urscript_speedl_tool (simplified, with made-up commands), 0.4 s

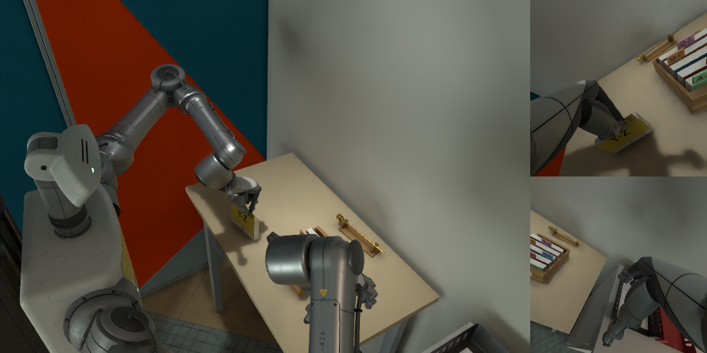R 142 705 470, 0 100 0, 92 0 39, 104, tips 9 -10 133, 25 112 135, 7 113 135, -11 113 131. L -45 887 922, 0 100 0, -77 0 -64, 0, tips 17 -44 134, 18 -56 136, 7 -47 74, -11 -44 66. Base. Camera 995, 0 63 78, 100 -1 0

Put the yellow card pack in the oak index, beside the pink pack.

right: speedl(in_tool([0.001, -0.001, -0.001, 0.00, 0.00, 0.00]), a=5)
right: rq_move(0)
right: set_thumb([0.000, 0.000, 0.000])
right: set_index([0.000, 0.000, 0.000])
right: set_middle([0.000, 0.000, 0.000])
right: set_ring([0.000, 0.000, 0.000])
left: speedl(in_tool([0.037, -0.016, -0.204, 0.05, 0.04, 0.07]), a=5)
left: rq_move(255)
left: set_thumb([0.000, 0.000, 0.000])
left: set_index([0.000, 0.000, 0.000])
left: set_middle([0.000, 0.000, -0.009])
left: set_ring([0.000, -0.004, -0.011])
set_base([0.000, 0.000, 0.000])
